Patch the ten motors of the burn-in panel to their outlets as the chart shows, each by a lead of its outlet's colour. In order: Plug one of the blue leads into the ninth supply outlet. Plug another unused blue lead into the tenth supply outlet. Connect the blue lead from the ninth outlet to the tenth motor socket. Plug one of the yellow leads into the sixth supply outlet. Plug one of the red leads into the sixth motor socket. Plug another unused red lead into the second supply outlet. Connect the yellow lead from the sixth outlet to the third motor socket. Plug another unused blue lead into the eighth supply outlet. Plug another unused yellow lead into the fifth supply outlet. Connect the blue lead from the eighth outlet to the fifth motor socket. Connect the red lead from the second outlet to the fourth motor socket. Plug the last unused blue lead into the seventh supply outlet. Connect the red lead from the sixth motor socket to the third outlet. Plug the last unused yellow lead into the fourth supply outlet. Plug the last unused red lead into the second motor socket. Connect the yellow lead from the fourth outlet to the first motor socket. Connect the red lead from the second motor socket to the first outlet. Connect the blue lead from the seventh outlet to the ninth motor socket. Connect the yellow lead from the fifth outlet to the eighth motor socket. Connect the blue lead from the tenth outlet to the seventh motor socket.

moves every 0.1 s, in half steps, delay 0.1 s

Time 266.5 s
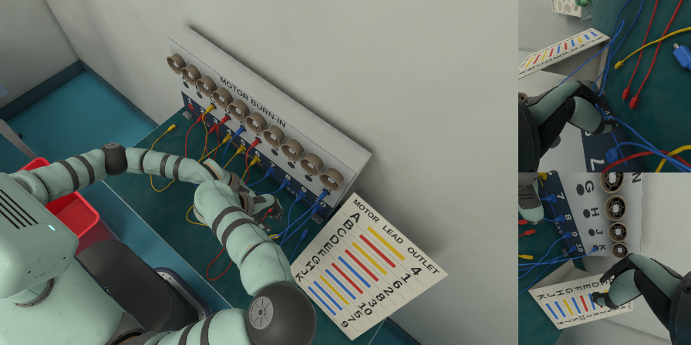C562 R512693318542582461568500573012t513522604i513557605m506536562e507620259 L504748358537582543425500566012t513478605i513443605m506464562e398713371

L513562489
L500552498
L496528501
L496508499
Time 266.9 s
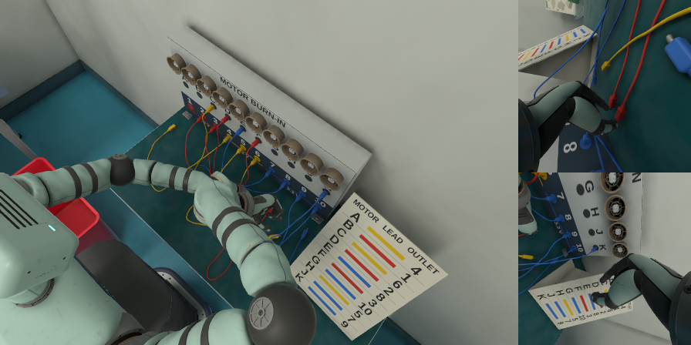C562 R512693318542582461568500573012t513522604i513557605m506536562e507620259 L507761356538582543425500566012t513478605i513443605m506464562e402717364

hold
hold
L498506500
L498514500
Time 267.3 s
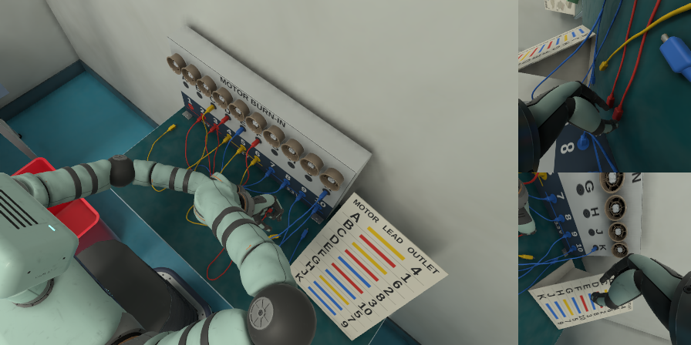C562 R512693318542582461568500573012t513522604i513557605m506536562e507620259 L507762356538582543425500566012t513478605i513443605m506464562e402717363

L496516499
L496512499
L498506500
hold
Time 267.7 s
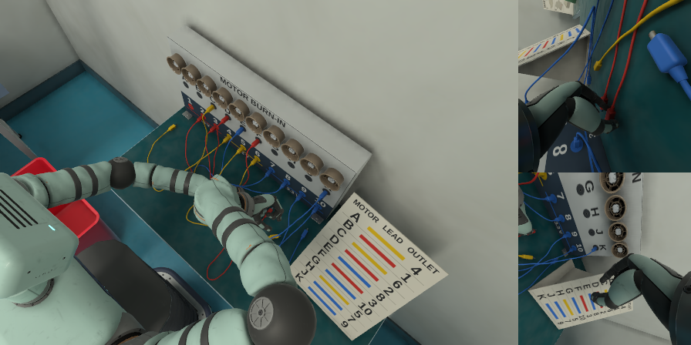C562 R512693318542582461568500573012t513522604i513557605m506536562e507620259 L507766356538582543425500566012t513478605i512444605m506464562e402718362

Li500499500
hold
Lt501497500i500502500
Lt501495500i501504500
L498496500
Lt501494500i501505500
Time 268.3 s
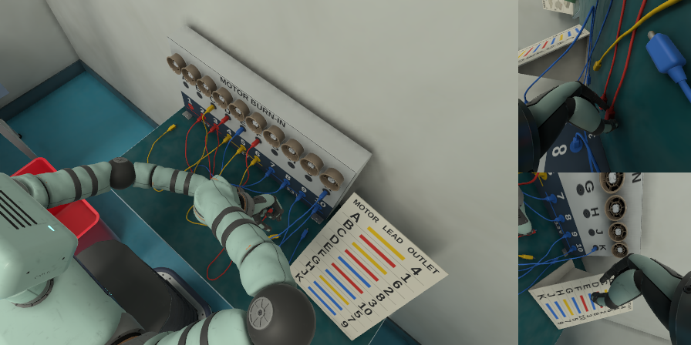C562 R512693318542582461568500573012t513522604i513557605m506536562e507620259 L507766356538582543425500566010t512477605i513445605m506464562e403718362

L498496501t500495500i500505500
Lt500495500i500505500
Lt500498500i500503500
Lt501494498i501507498m500500499
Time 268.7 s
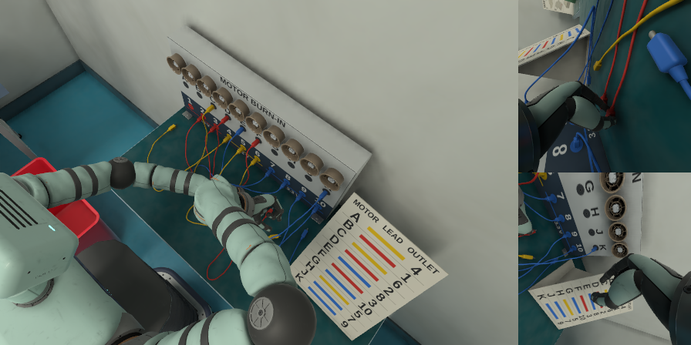C562 R512693318542582461568500573012t513522604i513557605m506536562e507620259 L507766356538582543425500566003t513472605i513449606m506464562e402718362

Lt501488495i502512495m500500498
Lt501486494i502514494m500500497
Lt501491497i502508497m500500497
L498482500m500500497
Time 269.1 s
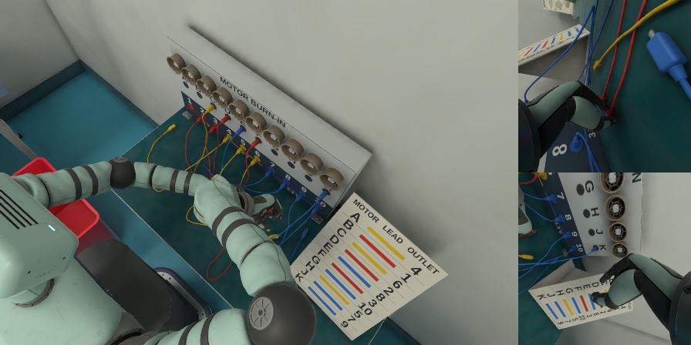C562 R512693318542582461568500573012t513522604i513557605m506536562e507620259 L507766356538582543425500566001t513471604i513450605m506464560e402718362

L499458498t501491497i501509497m500500497
L496430499
L494408501m500500497
L479408511t501488496i502512496e489476530
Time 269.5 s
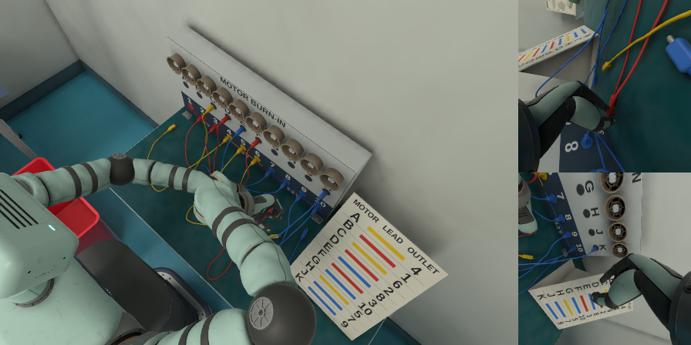C562 R512693318542582461568500573012t513522604i513557605m506536562e507620259 L507757356538582544425500566001t513471604i513450605m506464557e402716365

L453422526t502486495i503514495m500500498
L431442539t502484494i503516494m500499498
L417460548t502482493i503518492
L411470553t503480492i503520491
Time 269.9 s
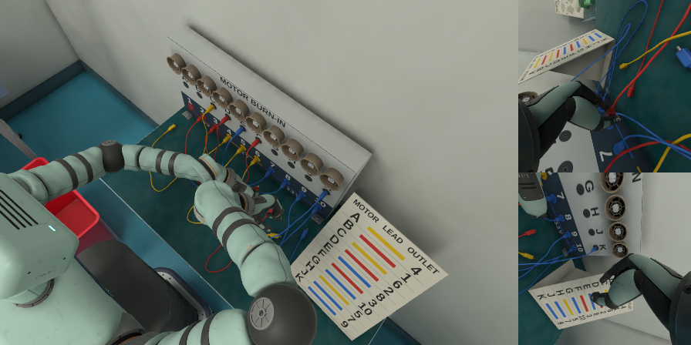C562 R512693318542582461568500573012t513522604i513557605m506536562e507620259 L498741361538581544425500566001t513470604i514450605m506463554e394712374

L411474553t503479491i503521490
L415474554m500500499
L419474557498500500500i504520491
L424474562496502499500
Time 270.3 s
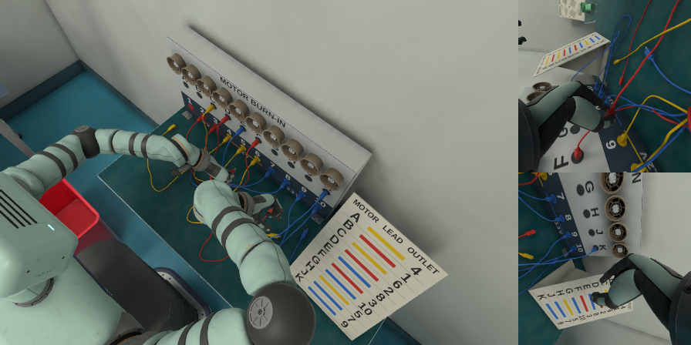C562 R512693318542582461568500573012t513522604i513557605m506536562e507620259 L479735373538581544425500566001t513470604i513451605m506462553e375708383

L431474566495502497500e424476517
L438474570493500494500e432482509
L446476573494500492500
L451476575492500492500
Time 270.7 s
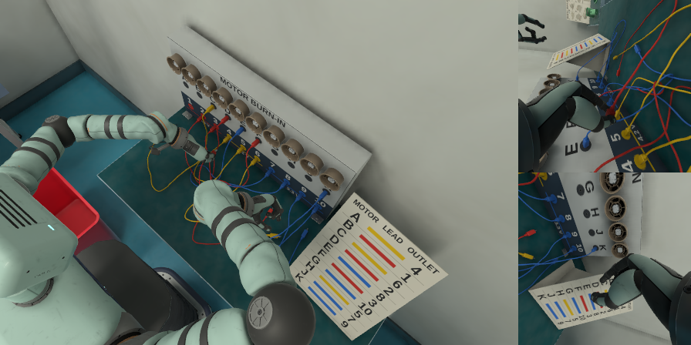C562 R512693318542582461568500573012t513522604i513557605m506536562e507620259 L464730388541582540425505566001t513470604i513451605m506463553e358703387

L457478576492500490500t502482493i503518492
L461478577492500490500t502489496i502511496
L464478576490498489500t502491498i500509497
L464480576490498489500
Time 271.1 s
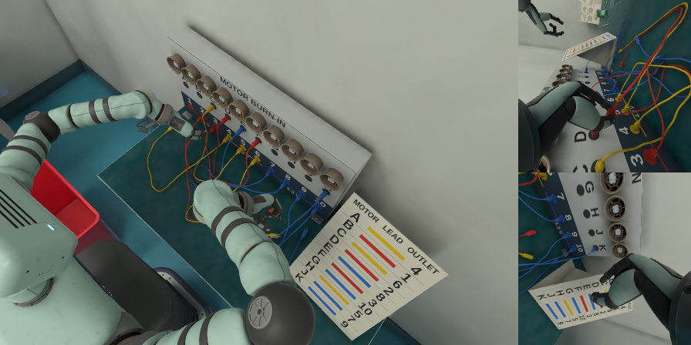C562 R512693318542582461568500573012t513522604i513557605m506536562e507620259 L455725405547581535426515566001t512470604i518451605m506463553e349700388

L464480576492500490500t503490497i500510496
L466480574492500490500
L470482573492500490500i501509497
L483492564494500492500t501488496i501511496
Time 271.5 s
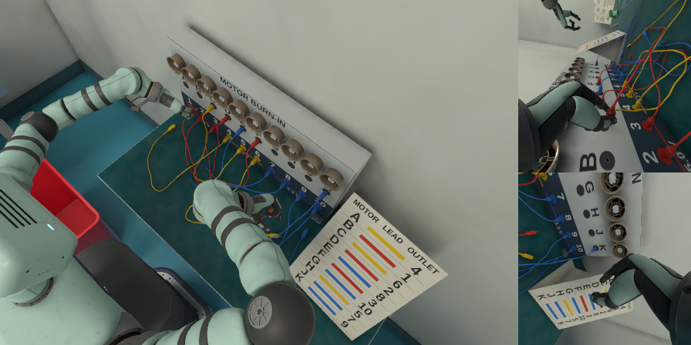C562 R512693318542582461568500573012t513522604i513557605m506536562e507620259 L447721422554579529428526564002t513471604i514450605m506463552e348700387

L503504550497498495500t501486495i502514495
L512508527t502484494i503516494
L508504508t502482493i503518493
Lt502484494i502516494
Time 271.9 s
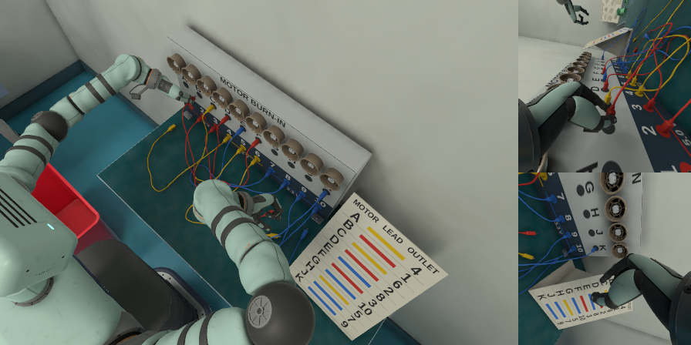C562 R512693318542582461568500573012t513522604i513557605m506536562e507620259 L447722434557578526429532563001t514470604i514450605m506463552e355700388

Lt501491497i501509497
L499496498
hold
hold
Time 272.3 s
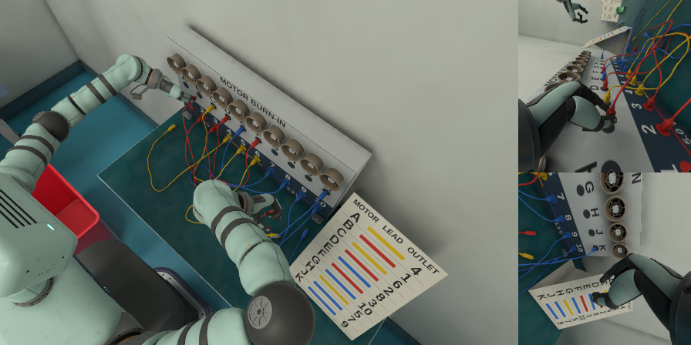C562 R512693318542582461568499573012t513522604i513557605m506536562e507620259 L447722434557578526429531563002t514471604i514450605m506463552e355700388

hold
hold
hold
L502498499500504502500
L506500499498506501500
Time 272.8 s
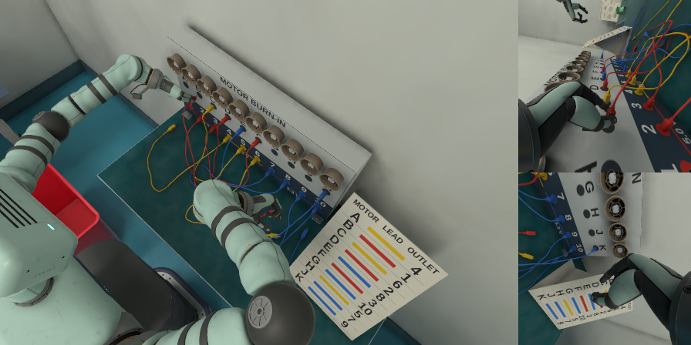C562 R512693318542582461568500573012t513522604i513557605m506536562e507620259 L447722434557578526429531563002t514471604i514450605m506463552e356700388

L506498499498504501500
L504496499
L504496501
L504496501
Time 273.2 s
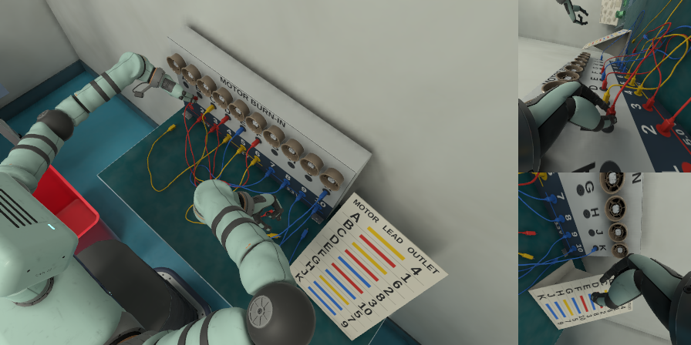C562 R512693318542582461568500573012t513522604i513557605m506536562e507620259 L448722435557579524430531565002t514471604i514450605m506463552e359699389

L504496501
L503496503
hold
Lt499490496i501511496
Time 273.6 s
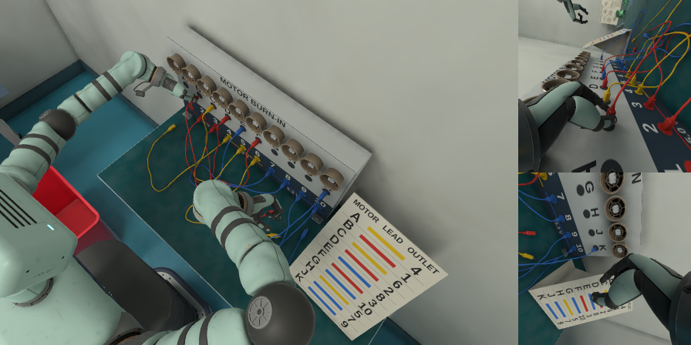C562 R512693318542582461568499573012t513522604i513557605m506536562e507620259 L449722436557579524430531565001t514470604i514450605m506463552e361699389

Lt500488496i502513495
Lt500486495i502515494
Lt501484494i503517493
Lt501482493i503519492
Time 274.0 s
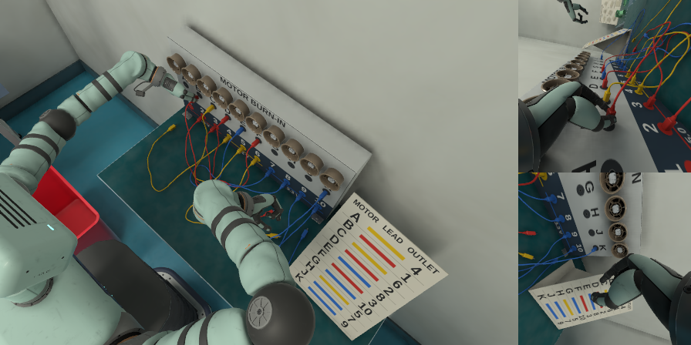C562 R512693318542582461568500573012t513522604i513557605m506536562e507620259 L449722436557579524430531565001t514470604i514451605m506463552e361699389

Lt502477490i503523489
L502496499i502523488
L503496503t503474487i506526486
L505498505i505526486
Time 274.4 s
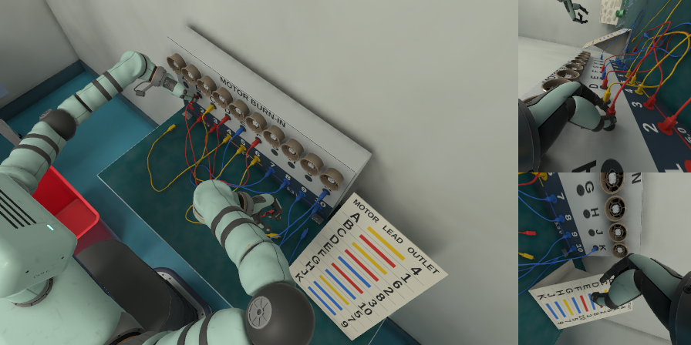C562 R512693318542582461568499573012t513522604i513557605m506536562e507620259 L449722436557579524430531565001t514470604i513451605m506463552e361699389

L504498507
Lt501474487
hold
hold
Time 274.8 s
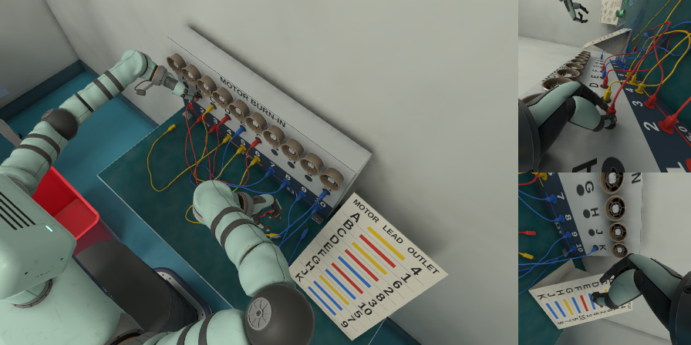C562 R512693318542582461568499573012t513522604i513557605m506536562e507620259 L450722437557579524430531565000t515469604i514450605m506463552e363698389

hold
L503500505
L503500507
L504498509
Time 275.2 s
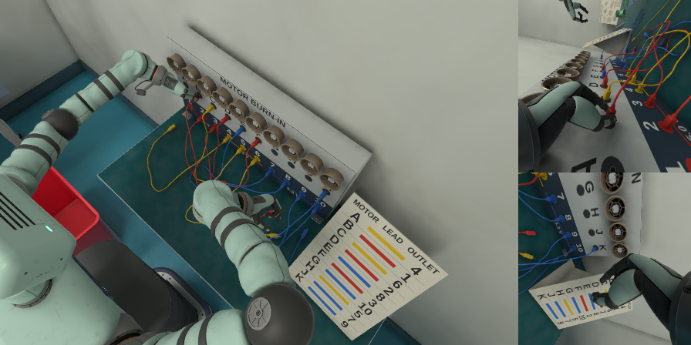C562 R512693318542582461568499573012t513522604i513557605m506536562e507620259 L450722437557579523430531565000t515469604i514450605m506463552e363698389

L508498510
L509500512
L510500511
hold
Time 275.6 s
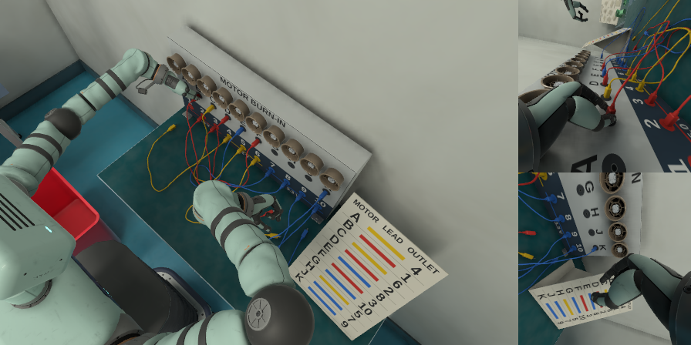C562 R512693318542582461568499573012t513522604i513557605m506536562e507620259 L451722438557579523431531565000t515469603i514450605m506463552e365697389

hold
L500498500
L494496492
L494496492
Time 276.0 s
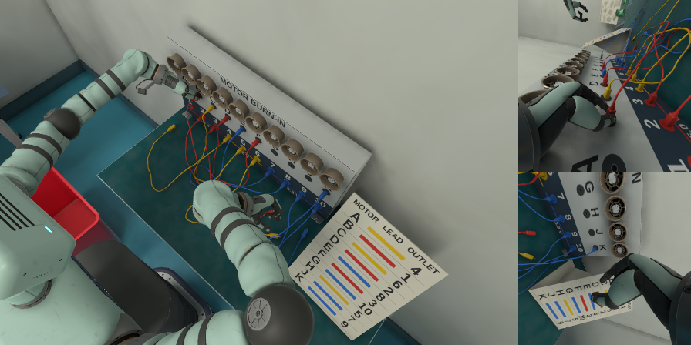C562 R512693318542582461568500573012t513522604i513557605m506536562e507620259 L450722438557579524430531565000t514469604i514450605m506463552e365698389

Lt504474487
Lt503477489i504524488
Lt503478490i504523489
Lt503483493i503518492
